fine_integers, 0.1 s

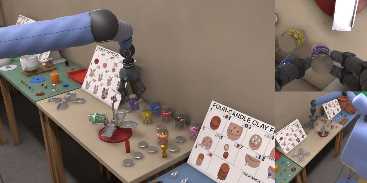R 874 -202 135, 10 6 -99, -62 78 -2, 30, tips 0 -27 175, 15 26 179, -15 26 178. Base. Camera -5 -1582 899, 50 76 -41, 82 -57 -5
87384,-20182,13507,-10013,28532,373,3047,0,-2701,17515,1517,2569,17882,-1517,2624,17812,0,0,0

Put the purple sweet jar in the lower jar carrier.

84675,-21813,17685,-9660,27285,1199,1588,0,-151,16502,1517,133,16959,-1517,383,16977,-2,0,5
